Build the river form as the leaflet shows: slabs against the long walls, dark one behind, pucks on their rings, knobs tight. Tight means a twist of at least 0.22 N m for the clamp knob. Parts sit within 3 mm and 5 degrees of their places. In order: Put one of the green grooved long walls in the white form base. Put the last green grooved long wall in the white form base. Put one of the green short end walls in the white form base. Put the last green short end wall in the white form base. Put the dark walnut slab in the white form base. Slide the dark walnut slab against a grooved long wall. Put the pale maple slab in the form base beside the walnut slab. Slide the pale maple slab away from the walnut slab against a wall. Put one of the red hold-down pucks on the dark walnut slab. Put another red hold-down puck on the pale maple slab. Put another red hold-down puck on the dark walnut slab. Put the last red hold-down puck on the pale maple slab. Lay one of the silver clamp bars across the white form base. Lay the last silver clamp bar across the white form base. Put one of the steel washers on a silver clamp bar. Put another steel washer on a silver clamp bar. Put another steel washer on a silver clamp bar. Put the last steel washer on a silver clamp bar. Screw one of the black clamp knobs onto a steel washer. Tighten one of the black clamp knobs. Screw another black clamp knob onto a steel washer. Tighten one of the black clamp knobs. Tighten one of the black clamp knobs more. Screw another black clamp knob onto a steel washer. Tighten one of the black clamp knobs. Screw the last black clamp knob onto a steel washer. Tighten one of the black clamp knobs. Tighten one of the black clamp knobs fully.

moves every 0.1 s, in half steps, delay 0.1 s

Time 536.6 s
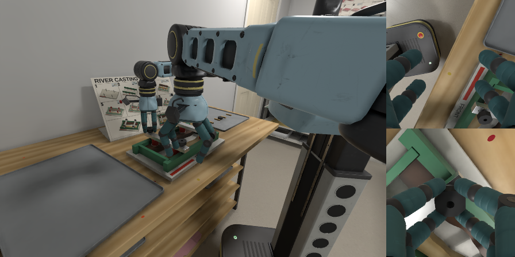C523 R458572410500600500497500600008t519488631i519511630m481512631r481488630e521512454 L497554338500600500405500532055t519536631i519464631m481464631r481536631e539506274

R504498501500640500500t500503499i500496499m500495498r500505498
R504498501500602500500t500501499i500499499m500498499r500502499
R502498501500560500500t500499500i500501500m500501500r500499500
Rt500497500i500503500m500503500r500497500
Rt500495500i500505500m500505500r500495500
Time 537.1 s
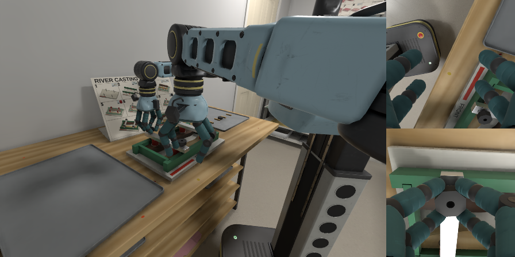C523 R458572410500600500558500581011t519486631i519513630m481515631r481486631e521513454 L497554338500600500405500532055t519536631i519464631m481464631r481536631e539506274

Rt500490500i500510500m500509500r500490500
Rt500493500m500507500r500492500
hold
hold
Ri500500501
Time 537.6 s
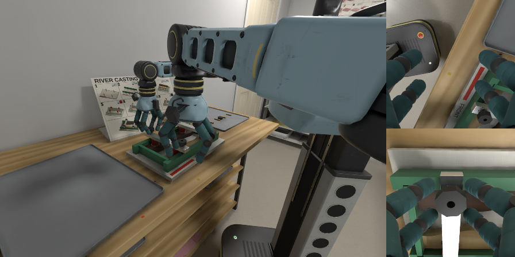C523 R458572410500600500559500581029t519478631i519523631m481523631r481477631e521513454 L497554338500600500405500532055t519536631i519464631m481464631r481536631e539506274

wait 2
R505500503500456500500e499496496
R505500503500412500500
R505498503501374502500
R502498501501360502500
R502498501500356500500e500498494
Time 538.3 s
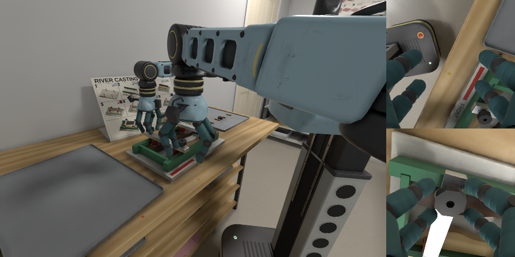C523 R458572410500600500517500598028t519478631i519522631m481523631r481477631e521513454 L497554338500600500405500532055t519536631i519464631m481464631r481536631e539506274

R502498501500354500500
R502498501500354500500
R503498503498354501500
R503500503498356501500e500498500
R503500503500356500500
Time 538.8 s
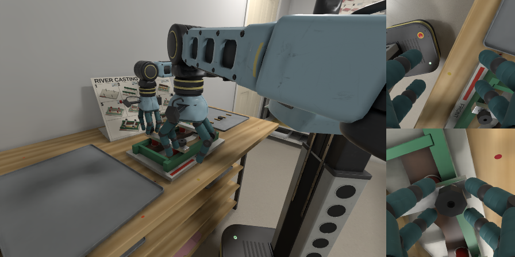C523 R458571410500600500427500568028t519478631i519522631m481523631r481477631e521513454 L497554338500600500405500532055t519536631i519464631m481464631r481536631e539506274

R502500501500354500500
R502498501500354500500
R504498501500354500500
R502498501500354500500e500498494
R503498503500354500500
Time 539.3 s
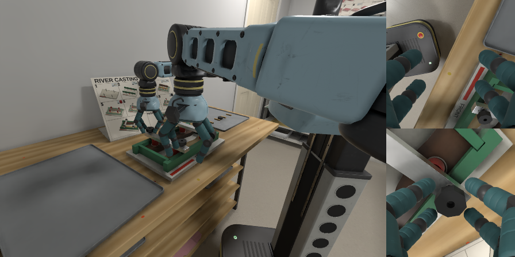C523 R458572410500600500403500476028t519478631i519522631m481523631r481477631e521513454 L497554338500600500405500532055t519536631i519464631m481464631r481536631e539506274

R503498503500354500500
R502500501500356500500
R502500501500356500500
R504500501500356500500e498500494
R504500501500354500500
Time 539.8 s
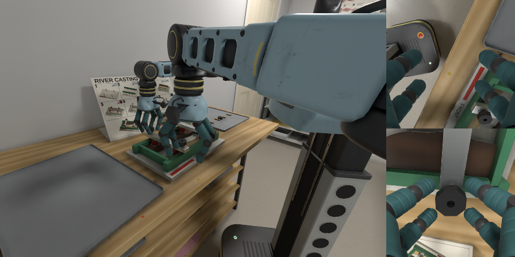C523 R458572410500600500467500406028t519478631i519522631m481523631r481477631e521513454 L497554338500600500405500532055t519536631i519464631m481464631r481536631e539505274

R505498503500354500500
R503496503500354500500
R503498503500354500500e501496498
R502498501501354502500
R502498501501354502500
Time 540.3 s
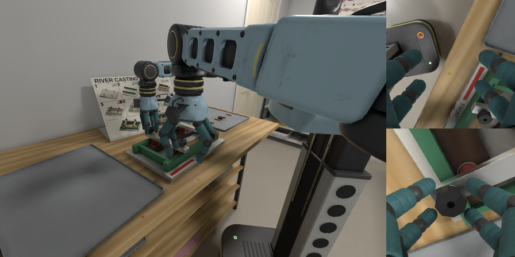C523 R458572410500600500562500421028t519478631i519522631m481523631r481477631e521512454 L497554338500600500405500532055t519536631i519464631m481464631r481536631e539506274

R502498501500354500500t500505500i500494499m500495500r500505500
R502500501500356500500t500509500i500494499m500490500r500510500
R502500501500362500500t500504500i500495500m500496500e501498496
R502500501500400500500t500504500i500496500m500495500r500504500
R502498501500442500500t500503500i500496500m500497500r500503500
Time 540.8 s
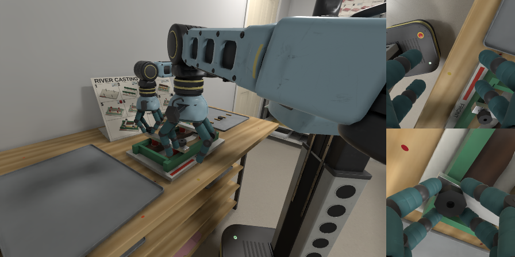C523 R458572410500600500600500507017t519484631i519517631m481516631r481485631e521512454 L497554338500600500405500532055t519536631i519464631m481464631r481536631e539506274

Rt500510497i500485494m500484494r500515494
R505498503498500501500t500502500i500498500m500498500r500501500
R505498503498542501500t500507497i500488495m500488495r500512495
R503498503500588500500t500514493i500477488m500477488r500522488
R503498503500624500500r500523488
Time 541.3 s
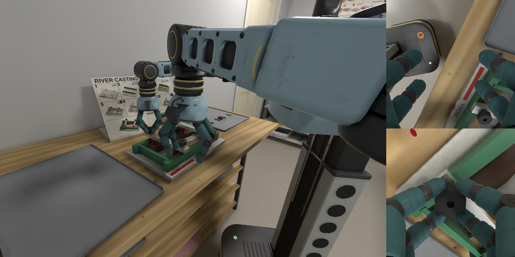C523 R458572410500600500599500513008t519488630i519511630m481512630r481488630e521512454 L497554338500600500405500532055t519536631i519464631m481464631r481536631e539506274

R502498501500640500500t499511495i500483492m500482491r500518491e501500496
R503498503500646500500t499509496i500485493m500484492r500516492
R503498503500648500500t499508497i500486494m500485493r500515493
R503498503500648500500m500486494r500514494
R503498503500648500500i500487494e498500494
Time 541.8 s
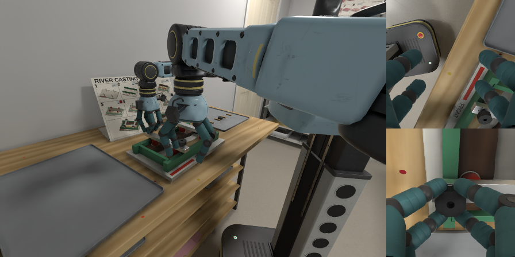C523 R458572410500600500568500427006t519488630i519511630m481511630r481489630e521513454 L497554338500600500405500532055t519536631i519464631m481464631r481536631e539506274

R503498503500648500500m500486494r500513494
R503498503500648500500t500508497i500488495m500487494
R505498503500648500500t500507497r500512495e499498496
R505498503500648500500i500489495m500488494
R505498503500648500500r500511495
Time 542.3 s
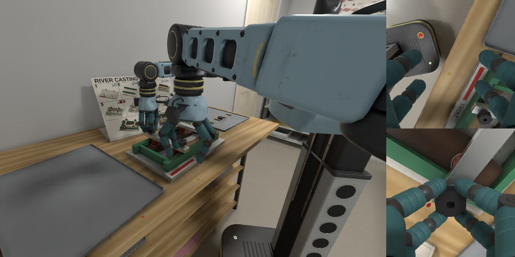C523 R458572410500600500474500403007t519488630i519511630m481511630r481489630e521513454 L497554338500600500405500532055t519536631i519464631m481464631r481536631e539506274

R504498501500648500500
R504498501498646501500r500512495e496498493
R504498501498646501500m500487494
R505498503498648501500
R505498503500648500500
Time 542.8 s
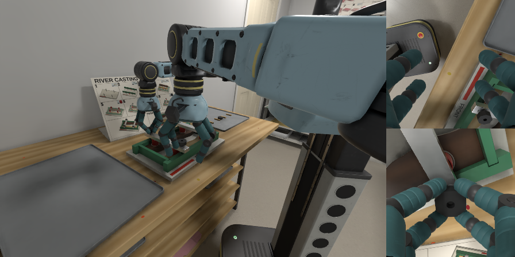C523 R458572410500600500405500470007t519488630i519511630m481512630r481489630e521512454 L497554338500600500405500532055t519536631i519464631m481464631r481536631e539506274

R502498501500648500500e500500494
R502498501500648500500i500487494r500512494
R502498501500648500500
R502498501500648500500
R504498501500648500500e501500498
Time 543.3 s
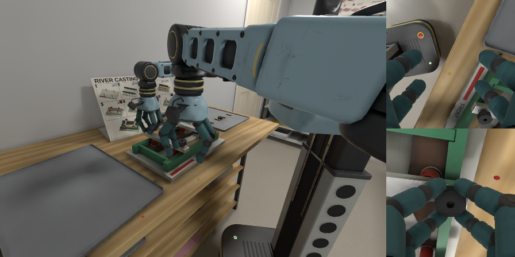C523 R458572410500600500424500565007t519488630i519511630m481512630r481489630e521513454 L497554338500600500405500532055t519536631i519464631m481464631r481536631e539506274

R504498501500648500500t499508497m500486494r500514494
R504498501500648500500i500487494
R502498501500640500500t500506498i500490496m500489496r500511496e501496496
R503498503500602500500t500502499i500497499m500496499r500504499
R503498503501558502500t500499500i500501500m500501500r500499500
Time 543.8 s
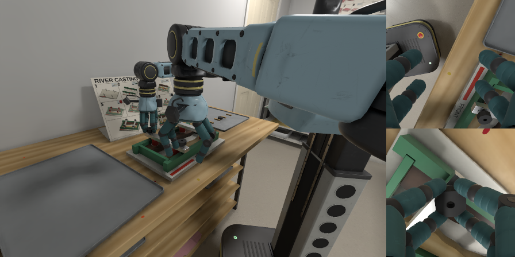C523 R458572410500600500512500599007t519488630i519511630m481512630r481489630e521512454 L497554338500600500405500532055t519536631i519464631m481464631r481536631e539506274

R502498501501524502500t500497500i500503500m500503500r500497500
Rt500495500i500505500m500505500r500495500
Rt500491500i500509500m500509500r500490500
Rt500493501i500510501m500509501r500490501
Ri500506501m500505501r500494501
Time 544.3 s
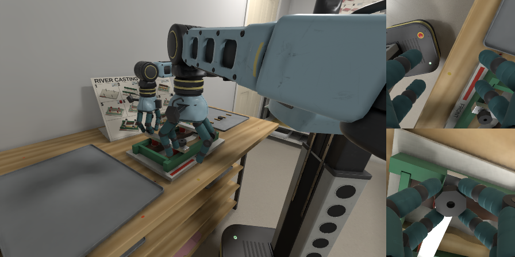C523 R458572410500600500529500596022t519480630i519518630m481519631r481481630e521512454 L497554338500600500405500532055t519536631i519464631m481464631r481536631e539506274

hold
hold
R505498503500456500500
R505498503500412500500
R505498503500374500500
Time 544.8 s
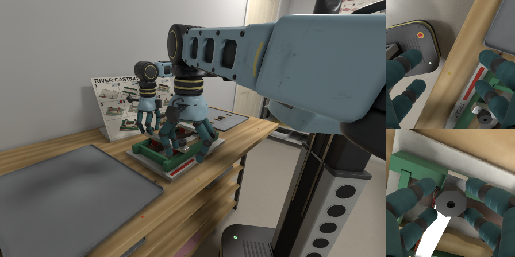C523 R458572410500600500512500599029t519478631i519523631m481522631r481477631e521512454 L497554338500600500405500532055t519536631i519464631m481464631r481536631e539506274

R503498503500360500500
R502498501500356500500e501500496
R502500501500354500500
R502500501500354500500
R502498501500354500500
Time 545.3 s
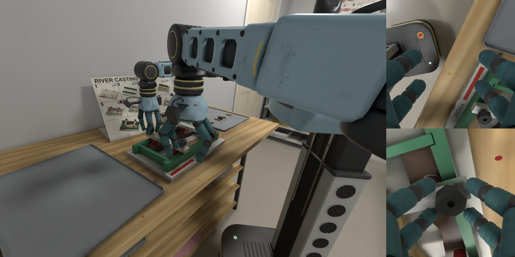C523 R458572410500600500425499566029t519478631i519523631m481522631r481477631e521513454 L497554338500600500405500532055t519536631i519464631m481464631r481536631e539505274

R503498503500356500500e499500496
R505498503500356500500
R503498503500354500500
R502498501500354500500e501498498
R502498501500354500500
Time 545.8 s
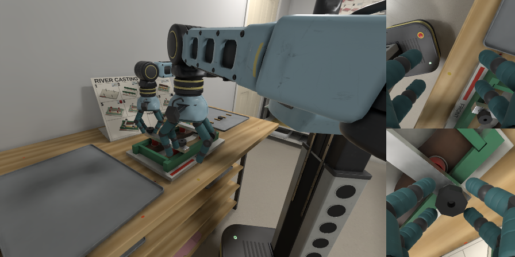C523 R458572410500600500402500483029t519478631i519523631m481522631r481477631e521513455 L497554338500600500405500532055t519536631i519464631m481464631r481536631e539506274

R502500501500354500500
R502498501500354500500
R504500501500354500500e498496494
R505498503500356500500
R503498503500356500500
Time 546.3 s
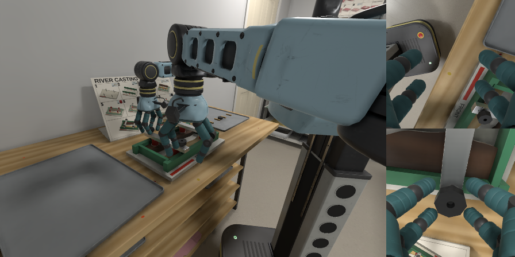C523 R458572410500600500471500404029t519478631i519523631m481522631r481477631e521512455 L497554338500600500405500532055t519536631i519464631m481464631r481536631e539506274

R503498503500356500500
R502500501500354500500
R502500501500354500500e500502492
R502500501500354500500t500505500i500495500m500494500r500505500
R502498501501354502500
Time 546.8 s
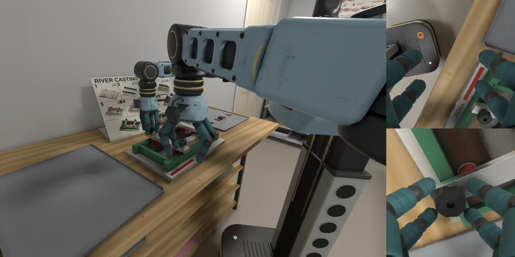C523 R458572410500600500564500423027t519479631i519522631m481521631r481478631e521513454 L497554338500600500405500532055t519536631i519464631m481464631r481536631e539506274

R504498501501362502500t500505500i500495500m500494500r500506500
R504498501501398502500t500505500i500495500m500494500r500506500
R503498503500442500500i500495500r500505500
Rt500503499i500495498m500494498r500505498
R503500503500500500500t499509497i500487495m500486494r500514494e499492496
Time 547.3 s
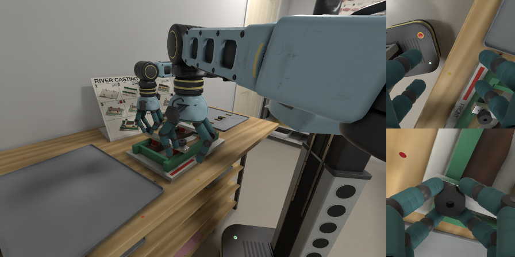C523 R458572410500600500597500477012t519486631i519514631m481513631r481486631e521513454 L497554338500600500405500532055t519536631i519464631m481464631r481536631e539506274

R502500501500542500500i500487495m500485494r500514494
R502498501500586500500i500490496m500487494r500512495
R502498501500620500500t500505498i500492497m500489495r500510496
R502498501500636500500i500493497
R503498503500642500500i500492497
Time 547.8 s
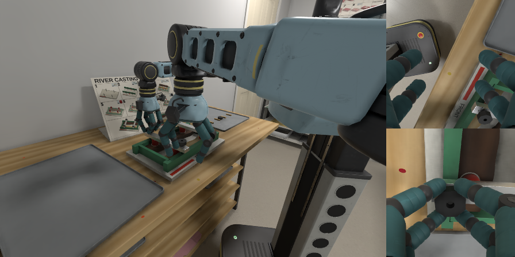C523 R458572410500600500572500431007t519488630i519511630m481512630r481488630e521513454 L497554338500600500405500532055t519536631i519464631m481464631r481536631e539506274

R503498503500644500500t500506498i500491497m500488495r500511496e501500498
R503498503500644500500
R503498503500644500500
R505498503500644500500r500510496e499500496
R505498503500644500500t500505498i500493497m500490496r500509497
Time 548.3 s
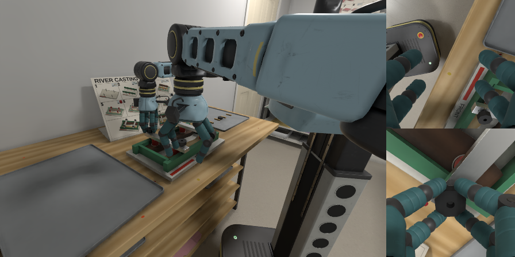C523 R458572410500600500482500402007t519488630i519511630m481512631r481488630e521513454 L497554338500600500405500532055t519536631i519464631m481464631r481536631e539505274

R505498503500644500500t500504498m500491496r500508497
R505498503500644500500i500494497r500507497e499496498
R505498503500642500500t500503499i500495498m500492497
R505498503500642500500i500494497m500490496
R502498501500644500500t499505498i500491496m500488495r500509496
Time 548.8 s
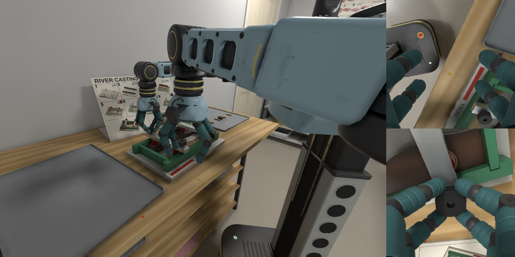C523 R458572410500600500413500451008t519488630i519512630m481513631r481488630e521512454 L497554338500600500405500532055t519536631i519464631m481464631r481536631e539506274

R503498503500644500500m500487495
R505498503500644500500m500488495e501500498
R505498503500644500500r500510496
R505498503500644500500m500488495
R505498503500644500500t500506498m500487495e499500496
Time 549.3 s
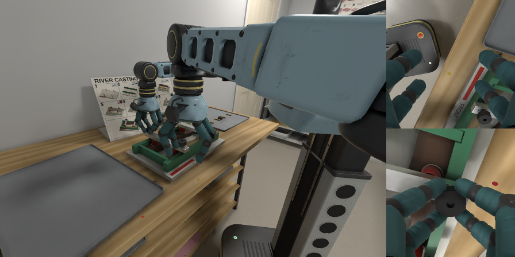C523 R458572410501600500416500554007t519488630i519512630m481512631r481488630e521513454 L497554338500600500405500532055t519536631i519464631m481464631r481536631e539505274

R505498503500642500500
R505498503500642500500
R504498501500644500500e502498499
R504498501500644500500
R504498501500644500500t500505498i500492497m500489495r500509496
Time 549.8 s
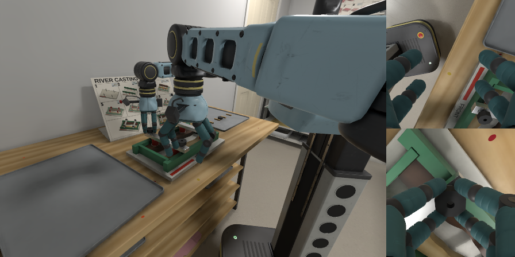C523 R458572410500600500498500600007t519488630i519511629m481512631r481488630e521513454 L497554338500600500405500532055t519536631i519464631m481464631r481536631e539506274

R504498501500636500500t500504498i500494498m500492497r500507497
R504498501500600500500t500501499i500498499m500497499r500502499
R504498501500558500500t500499500i500501500m500501500r500499500
Rt500497500i500503500m500503500r500497500
Rt500495500i500505500m500505500r500495500
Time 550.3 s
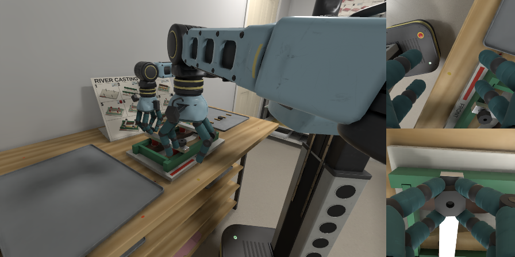C523 R458572410500600500557500582011t519486630i519513630m481514631r481486630e521513455 L497554338500600500405500532055t519536631i519464631m481464631r481536631e539506274

Rt499491501i500510501m500510500r500491501
Ri500512501m500508500r500493500
Ri500506501m500505500r500495500
Rr500498500
hold
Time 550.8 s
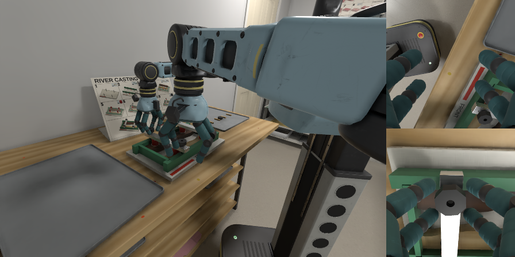C523 R458572410500600500558500582029t518477631i519523631m481522631r481478631e521513454 L497554338500600500405500532055t519536631i519464631m481464631r481536631e539506274

Ri500499500
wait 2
R503498503500456500500e498492494
R503498503500412500500
R503498503501374502500
R503500503501360502500
R503500503501356502500
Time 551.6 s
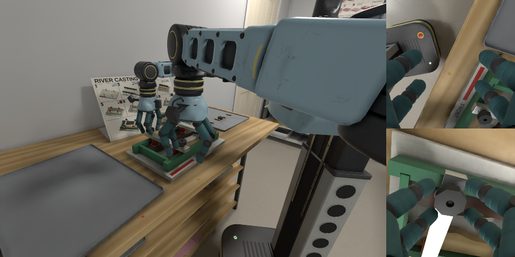C523 R458572410500600500516500599029t518477631i519523631m481523631r481478631e521512455 L497554338500600500405500532055t519536631i519464631m481464631r481536631e539506274

R503500503500356500500e498500492
R502498501500356500500
R502498501500356500500
R502498501500356500500
R502498501500354500500
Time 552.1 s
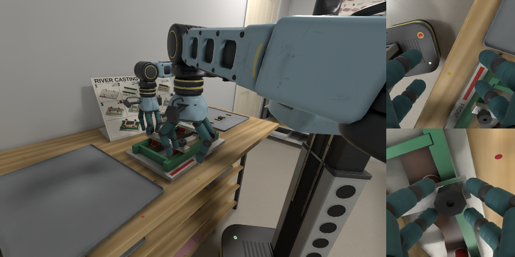C523 R458572410500600500427500568029t518477631i519523631m481523631r481478631e521513454 L497554338500600500405500532055t519536631i519464631m481464631r481536631e539506274

R502498501500354500500e501498496
R502498501500354500500
R502498501500356500500
R503498503500356500500
R503500503500356500500e498502494
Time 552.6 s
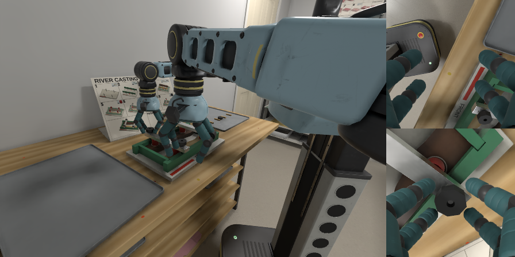C523 R458572410500600500403500476029t518477631i519523631m481523631r481478631e521513454 L497554338500600500405500532055t519536631i519464631m481464631r481536631e539506274

R503500503500354500500
R502498501500354500500
R502498501500354500500e501498496
R502498501500356500500
R502498501500356500500
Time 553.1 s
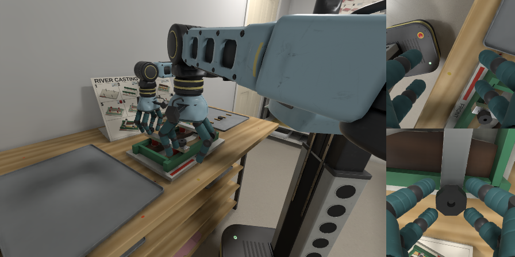C523 R458572410500600500468500405029t518477631i519523631m481523631r481478631e521513454 L497554338500600500405500532055t519536631i519464631m481464631r481536631e539506274

R502498501500356500500
R504500501500354500500e501498498
R504500501500354500500
R503498503500356500500
R503498503500356500500
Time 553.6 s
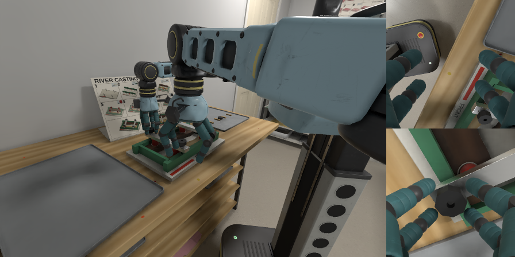C523 R458572410500600500561500421029t518477631i519523631m481523631r481478631e521513454 L497554338500600500405500532055t519536631i519464631m481464631r481536631e539506274

R503498503500356500500t500505500i500495500m500495500r500505500e501502496
R504500501500354500500i500490500
R502500501498362501500t500505500i500496500m500495500
R502500501499398502500t500505500i500495500m500495500r500505500
Rt500505500i500497500m500495500
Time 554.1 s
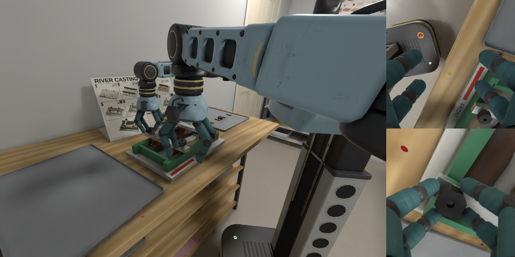C523 R458572410500600500600500506017t518483631i519516631m481518631r481482631e521513454 L497554338500600500405500532055t519536631i519464631m481464631r481536631e539506274

Rt500503499i500496499m500496499r500504499
R503498503500500500500t500510496i500484494m500485494r500515494
R502498501500542500500t500512494i500481491m500481491r500519491e498496492
R502498501500586500500i500483492r500517492
R502498501500622500500t500509496i500485493r500515493
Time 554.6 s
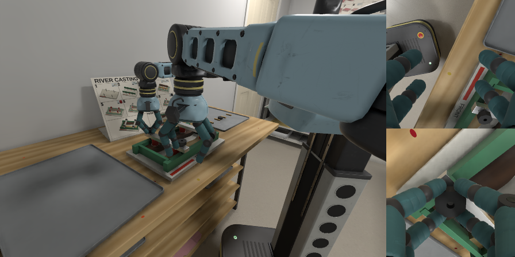C523 R458572410500600500599500512006t518489629i519511630m481512630r481488630e521513454 L497554338500600500405500532055t519536631i519464631m481464631r481536631e539506274

R502496501500638500500e501498496
R502496501500642500500t500509496i500484492m500483492r500515493
R502496501500644500500
R502496501500644500500e501496498
R502496501500644500500
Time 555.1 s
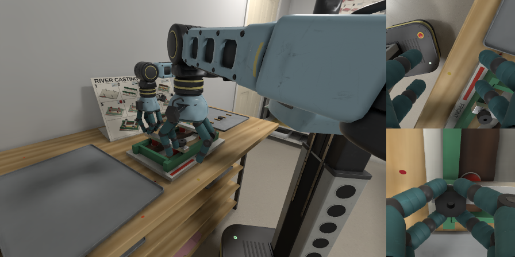C523 R458572410500600500576500435006t519489629i519511630m481512630r481489630e521513454 L497554338500600500405500532055t519536631i519464631m481464631r481536631e539506274

R503496503500644500500
R503496503500646500500
R503498503500646500500e501498498
R503498503500646500500
R503496503500644500500
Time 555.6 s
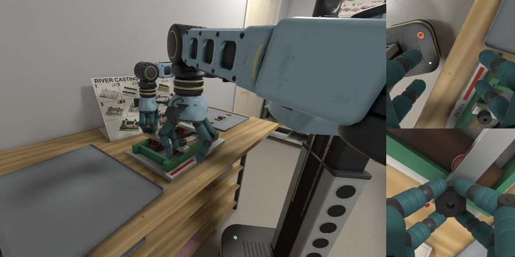C523 R458572410500600500478500402005t519489629i519510630m481512630r481489629e521513454 L497554338500600500405500532055t519536631i519464631m481464631r481536631e539506274

R503496503498644501500
R503498503498646501500e499496498
R503498503498646501500
R503496503500646500500
R503496503500646500500t499507498i500489495m500485494r500512495
